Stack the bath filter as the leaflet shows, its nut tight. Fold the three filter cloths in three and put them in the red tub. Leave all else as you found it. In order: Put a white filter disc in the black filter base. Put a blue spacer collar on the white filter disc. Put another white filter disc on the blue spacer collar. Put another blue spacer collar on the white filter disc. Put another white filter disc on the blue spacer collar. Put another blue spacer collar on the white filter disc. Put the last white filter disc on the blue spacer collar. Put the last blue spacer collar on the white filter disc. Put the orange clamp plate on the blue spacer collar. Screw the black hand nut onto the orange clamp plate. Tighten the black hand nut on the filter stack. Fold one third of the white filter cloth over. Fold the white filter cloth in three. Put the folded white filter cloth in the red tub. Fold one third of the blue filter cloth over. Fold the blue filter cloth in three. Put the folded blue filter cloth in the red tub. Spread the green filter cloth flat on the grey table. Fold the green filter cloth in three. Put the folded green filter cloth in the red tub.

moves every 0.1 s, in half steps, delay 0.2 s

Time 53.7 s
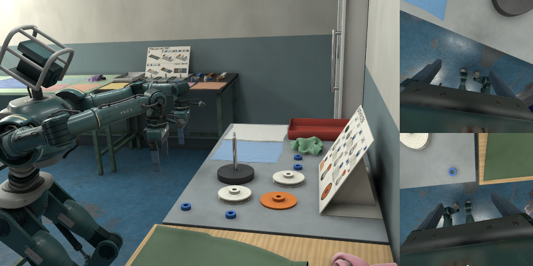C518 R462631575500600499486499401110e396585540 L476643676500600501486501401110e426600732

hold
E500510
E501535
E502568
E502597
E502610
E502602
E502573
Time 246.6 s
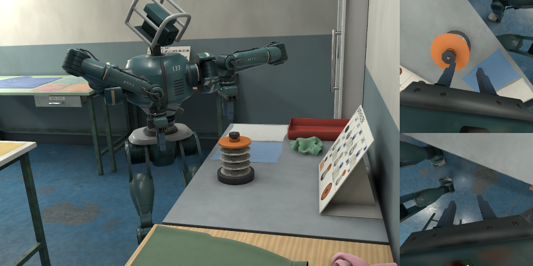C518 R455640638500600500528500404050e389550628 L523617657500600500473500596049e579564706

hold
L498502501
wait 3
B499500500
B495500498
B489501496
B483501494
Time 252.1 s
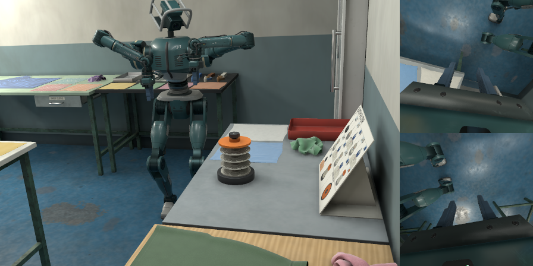C518 R421640849500600500481500402050e357550869 L490617835500600500520500598049e563564853

E404511
E429508
hold
hold
hold
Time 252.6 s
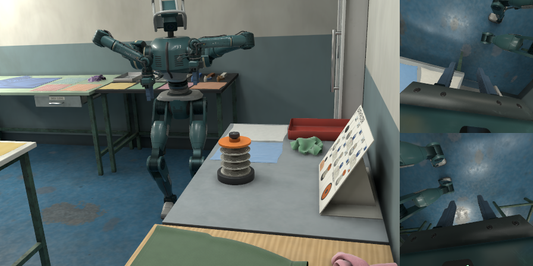C518 R421640849500600500481500402050e357550869 L490617835500600500520500598049e563564853

hold
hold
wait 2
B502502502
B505507508
B510514516
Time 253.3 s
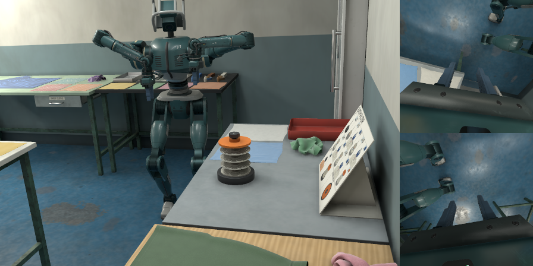C518 R421640848500600500481500402050e358550868 L490617835500600500520500598049e563564853

B514522524
B518528530
B521532535
B523535539
B524536540
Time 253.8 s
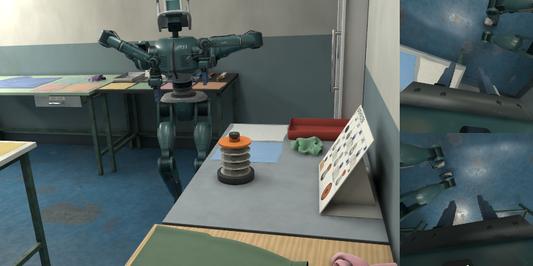C518 R436640838500600500489500401050e368550856 L505617830500600500512500599049e574564853

B523535539
B521533537
B519529533
B516524527
B512517520
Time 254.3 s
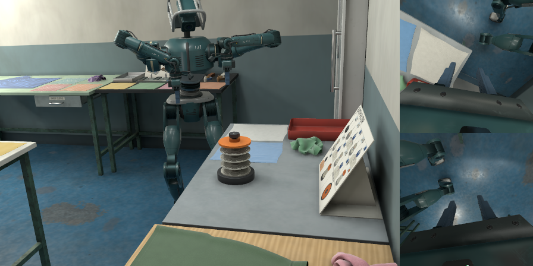C518 R467640821500600500504500400050e400550826 L537617823500600500497500600049e604565857

B507511513
hold
B500501501
B501500500
B502502502
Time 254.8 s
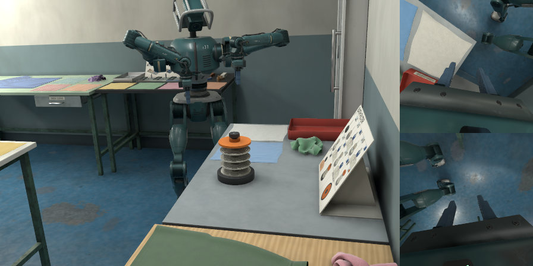C518 R476640817500600500508500400050e409550819 L546617822500600500493500600049e611565859

B502503503
B503504504
B503505505
B504506506
B504506507
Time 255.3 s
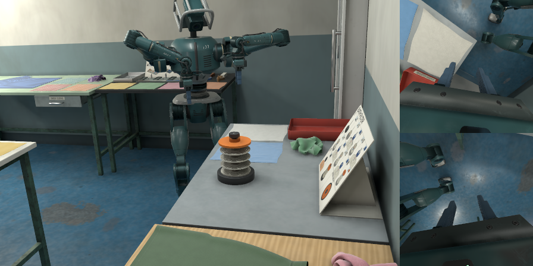C518 R478640816500600500509500400050e412550818 L548617822500600500492500600049e613564860

B505506507
B505507508
B505507508
B505508509
B505508509
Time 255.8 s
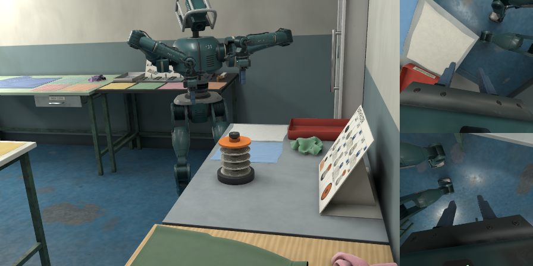C518 R484640814500600500512500401050e416550814 L553617822500600500489500599049e617564860

B506509510
B506509510
B506509510
B506509510
B507509511
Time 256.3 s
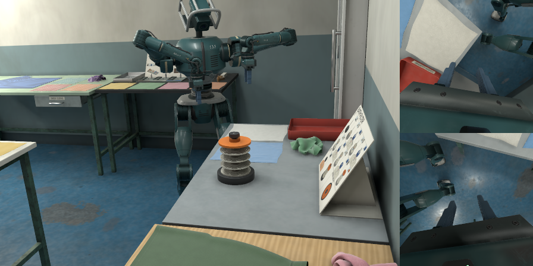C518 R492640811500600500515500401050e426550809 L562617821500600500486500599049e624564863

B507509511
B506509510
B506509510
B506509510
B506509510
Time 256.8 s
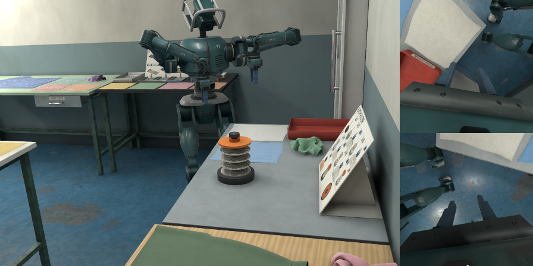C518 R501640808500600500519500402050e434550803 L570617821500600500482500598049e631564865

B506508509
B505508509
B505507508
B504507507
B504506507
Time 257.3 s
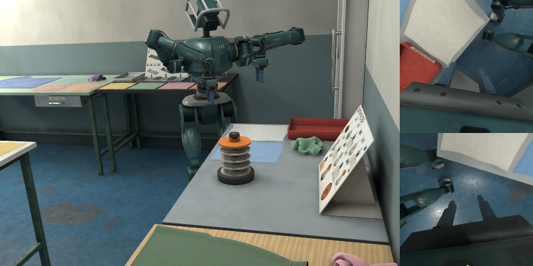C518 R509640806500600500522500403050e442550799 L577617822500600500479500598049e636564868

B504505506
B504504505
B503504504
B502504504
B501503503
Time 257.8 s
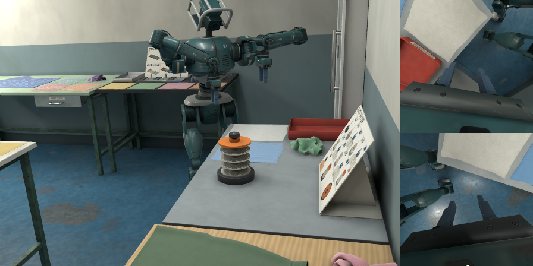C518 R513640805500600500524500403050e446550797 L581617822500600500477500597049e639564869

hold
B501500501
hold
hold
hold
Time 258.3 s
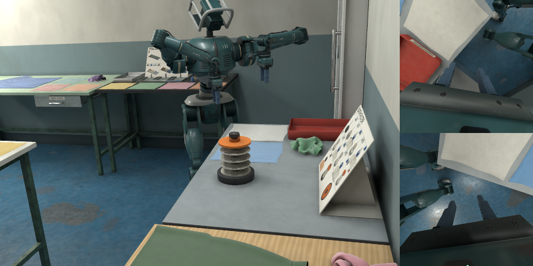C518 R515640805500600500525500403050e448550796 L583617822500600500476500597049e641564869

hold
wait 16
R500502500 L500502500
R500512500e500512500 L500512500e500512500
R500528500e500528500 L500528500e500528500
R500544500e500542500 L500544500e500542500
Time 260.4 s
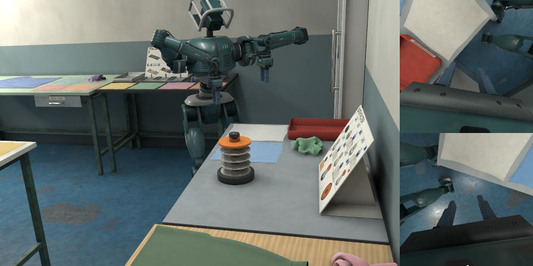C518 R515641805500600500525500403050e448551796 L583618822500600500476500597049e641565869

R500550500e501548498 L500550500e500546500
R500550500e501548498 L500548500e500548500
R500538500e499542502 L500538500e500542500
R500524500e496528503 L500524500e500530500
hold
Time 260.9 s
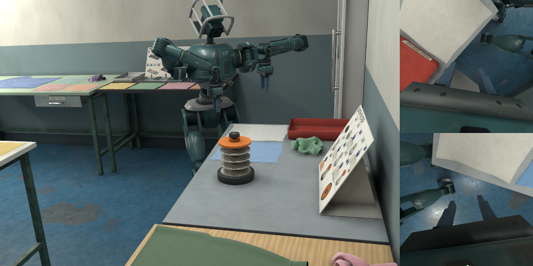C518 R515653805500600500525500403050e449562795 L583630822500600500476500597049e641577869

R500500500
hold
hold
hold
R508502506500504500496 L507510495500504500484
R521506512500510500500 L517520488500510500500
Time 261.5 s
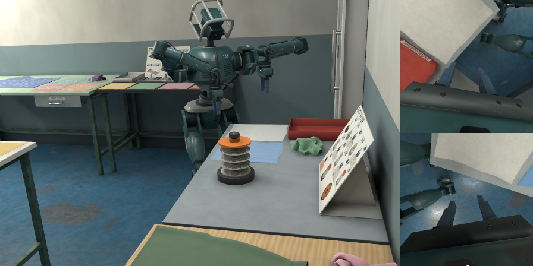C518 R515653805500600500525500403050e448564796 L583631822500600500476500597049e641578869

R536510522500518500496 L531538477500518500500
R549514531500526500500 L541552467500526500500
R558516537500532500496 L549562459498532499500
R561516539500534500500e581498506 L552564457498534499500
R563516540500534500496e583498512 L553566459498534499500
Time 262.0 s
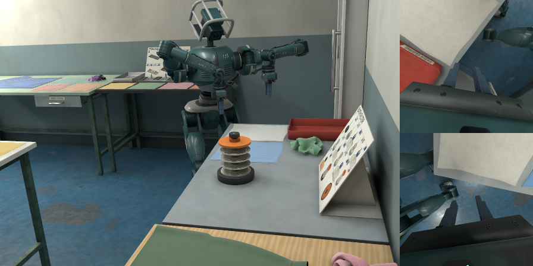C518 R523656810500600500510500401039e461564795 L589639816500600501491499600033e642584870

R563516540500534500500e581502513 L553566459498532499500
R558520537500530500500e572510513 L548564461498530499500
R549524531502526501500e563512513 L540562468498526499500
R534532521502518501500 L527558477498518499500
R519538511501510498500 L515550487498510499500
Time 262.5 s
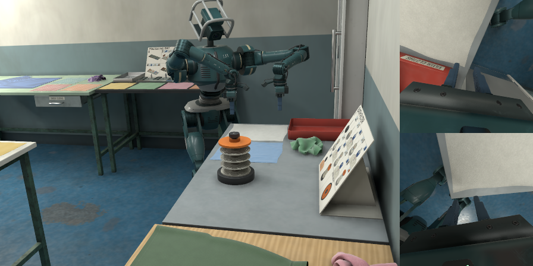C518 R539661819499600499481499402034e481565798 L602656806500600500520500598033e642591868

R506542505 L505546494
R501538503 L501540498e497506492
R500530500500500500500 L500532500500500500500
R501520498 L501518498
R500510500 L500510500
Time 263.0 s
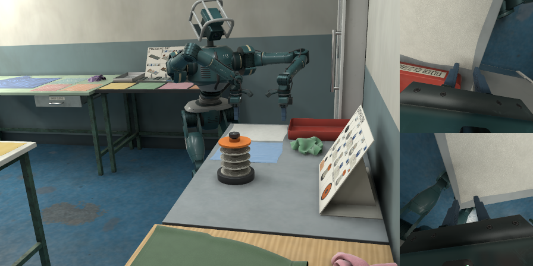C518 R542669822499600500474500403034e487570798 L605668803500600500526500596033e642594866

hold
R500500500
hold
hold
R500504500 L500502500
R500508500 L500506500
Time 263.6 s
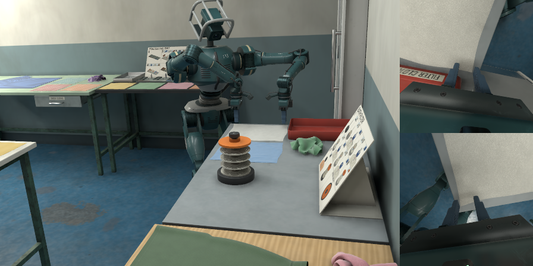C518 R542672822499600500474500403034e488571798 L605671803500600500526500596033e642594865

R498514499 L498514499
R499516497 L499518497
R501518498 L499520497
R501518498 L499518497
R498516499 L498514499
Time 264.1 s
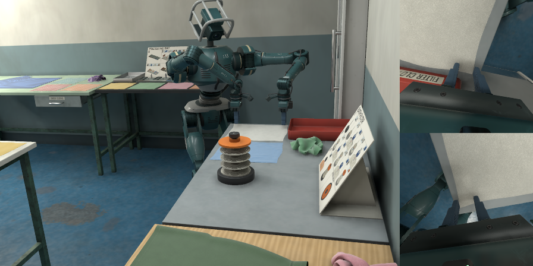C518 R542675821499600500474500403034e489574798 L605673803500600500526500596033e641596864

R498512499 L500512500
R500506500 L500508500
R502504501 L500506500
hold
hold
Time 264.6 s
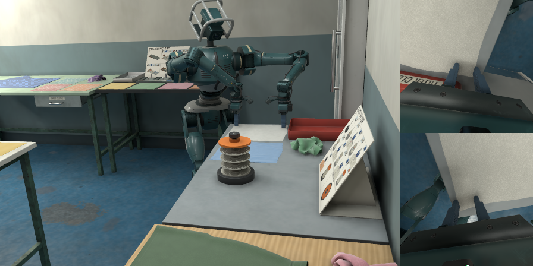C518 R542678821499600500474500403034e489575797 L605676803501600500526500596033e641597864

R499504497500500500494 L501506498500500500495
R500504496 L500506496
R499504493500500500493 L498506495500500500493
R498504495500500500493 L498506495500500500493
R498504495 L498506495500500500494
R498504495500500500493 L500506496500500500493
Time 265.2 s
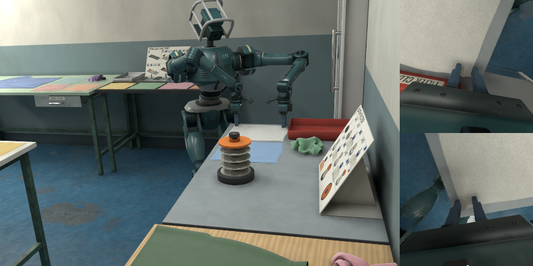C518 R542678820499600500474500403023e489575797 L605676802501600499527500596022e641597863

R497504492 L500506496
R497504492500502500496e500498500 L500506496500500500495
R497504492e500498500 L498506495
R496504494499500502497e502498501 L500506496500500500497
R496504494e498500499 L500506496
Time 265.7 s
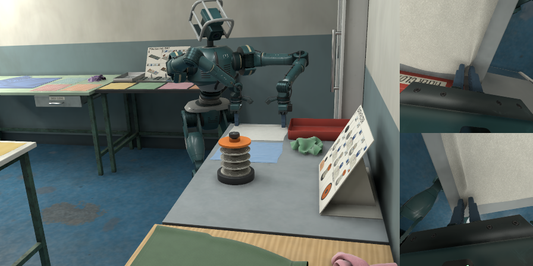C518 R542678819500600500474500403011e489575797 L604676800501600499527500596010e640597862

R496504494500500500497e496502498 L500506496500500500497
R496504494e496502498 L501506494
R496504494e498500499 L500506496
hold
R497504496501500503497
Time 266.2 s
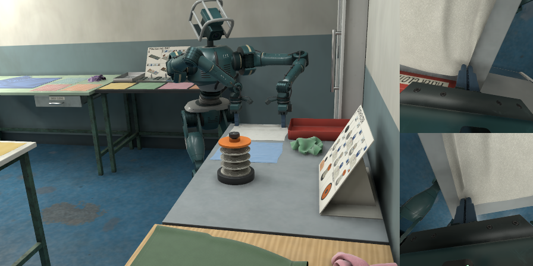C518 R542678818500600499474500403002e488574797 L604676799501600499527501596002e640597861

R498504499 L501506498502500501504
hold
R498504499500500500504 L500506500500500500500
L502506501
hold
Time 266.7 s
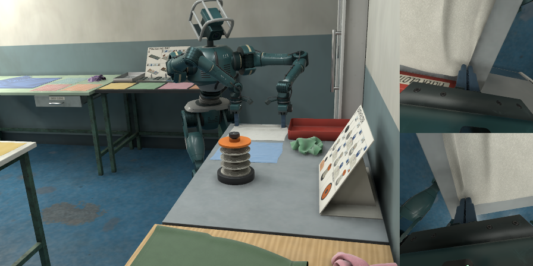C518 R541678818500600500474500403002e488575797 L604676799500600500527500596002e640597860

hold
hold
R498500499 L501502498
R499494497 L501496498
R498484495 L500484496
R496474494 L499474493
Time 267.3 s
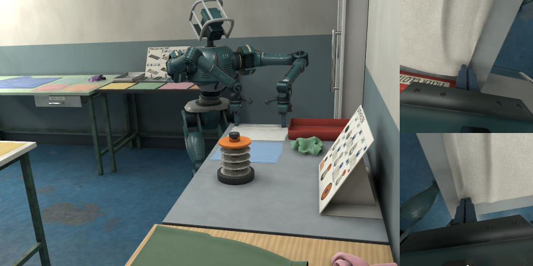C518 R541677817500600500474500403002e487574797 L604676799500600500527500596002e640597860

R496472489 L497470488
R495472482 L495474482
R494476477 L494476477
R493480474 L494480472
R492486471 L493484470
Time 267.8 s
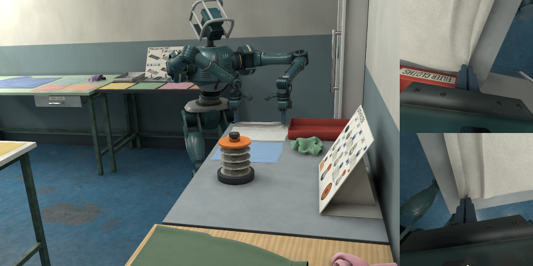C518 R540671814500600500474500403002e482571796 L603669795501600499527500596002e639594858

R491490469 L493488468
R491494469 L492492467
R489496468e486498497 L492496467
R490500466 L490500466
R490502466 L492504467e482496473
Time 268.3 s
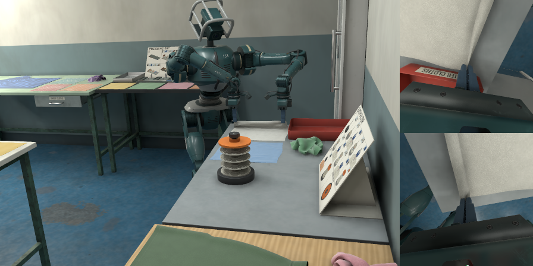C518 R538668807500600500474500403002e478571794 L601666788500600500527500596002e636594853

R489506468 L492506467
R491510469499500502500 L492510467
R492516471 L494516472
R494520477 L494520475
R494524481 L496524480
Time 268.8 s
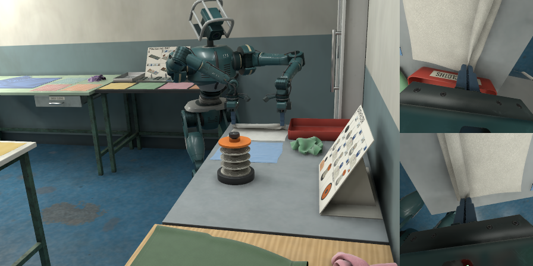C518 R536670798499600500474500403002e474573793 L599668779500600500527500596002e630595845

R495524487 L496524485
R497520492 L500520491
R500514496 L500514496
hold
L500504500
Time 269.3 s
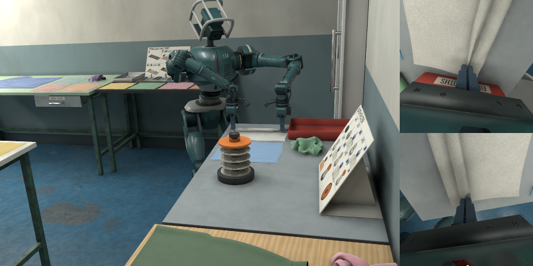C518 R535675795499600500474499403002e474577791 L598673775500600499527500596002e627598841

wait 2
R497500496500500500540 L502502496500500500540
R497498492500500500540 L499502493500500500540
R495498487500500500540 L497500488502500501540
R495496482500500500540 L495496484502500501540
R494494481 L494494481500500500534
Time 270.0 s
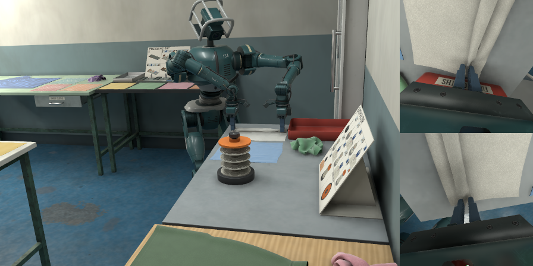C518 R534675793499600500474499403020e473577791 L598673774501600499527501596017e626598840

R495492482 L495494484
R498492486 L496494485
R499494488 L497494488
hold
hold
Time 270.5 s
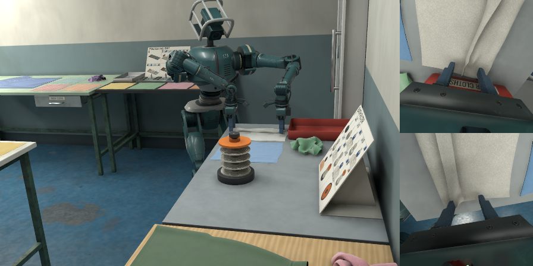C518 R533674790499600500474499403056e471577791 L596672770500600500527500596056e624598838

hold
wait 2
R507498499 L498494495
R517496497 L496488489
R531494495e526500506 L493478483500498500500
R541492493 L490474480500494500493
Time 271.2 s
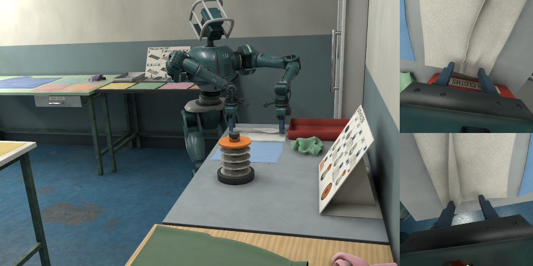C518 R534673788499600499474499403056e472577791 L596671769500600499527500596056e622598837

R551490492 L491476478500486500500e481486484
R554492491 L493484479500480500493
R555494487 L495492482500474500493
R553498483 L495500487500470500493
R554502482 L495502487500466500493
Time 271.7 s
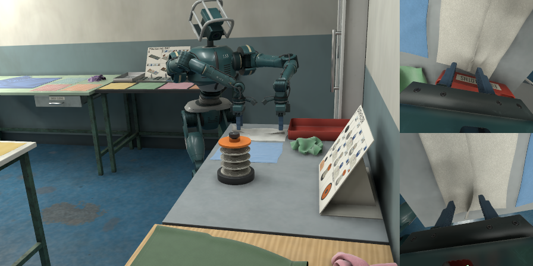C518 R546671786499600499474499403056e482580793 L594665763500600499516500599042e618596833

R549506482 L495504487500466500496
R540510482 L495502488500468500500
R529514485500500500500 L495502487500468500500
R515518492 L495502487500468500500
R503520495e505510503 L494502486500466500500e484498488
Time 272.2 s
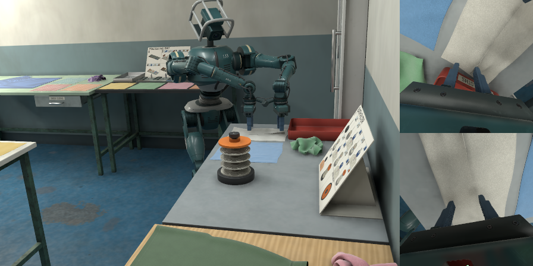C518 R557672782499600499474499403056e490586795 L593666761500600500489500599034e615597831

R491518496e496502498 L495502487500466500500e485496490
R481512497e487498494 L495500487500468500500
R474506498e478490491 L497502488500468500500
R470502498 L495504487500468500500
R470500498 L495502488500468500500
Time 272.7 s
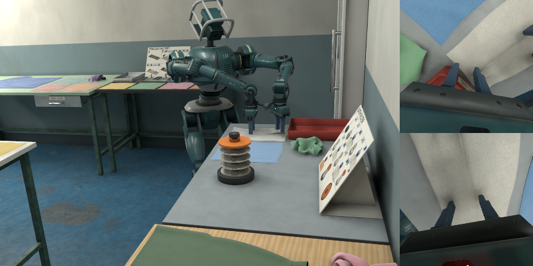C518 R557676780499600499475499403056e490588795 L592666757500600500457500590034e611597827

R468502498 L495502488500468500500
R468502498 L495502487500468500500
R467502499 L495502487500466500500
R467500499 L495502487500466500500
R469500500 L495502487500468500500
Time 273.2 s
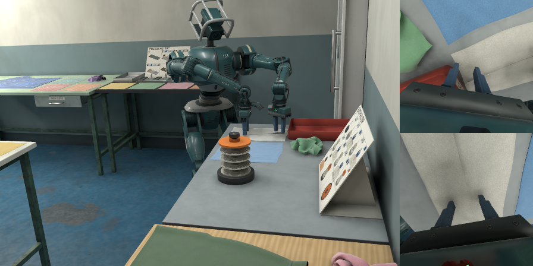C518 R548677780499600499474499403056e483586792 L590667753501600500433500574034e606599825

R467500499 L495502487500468500500
R469500500e475484497 L495502488500468500500
R469500500 L495502488500466500500
R468500502 L495502487500466500500
R466500501 L495502487500468500500
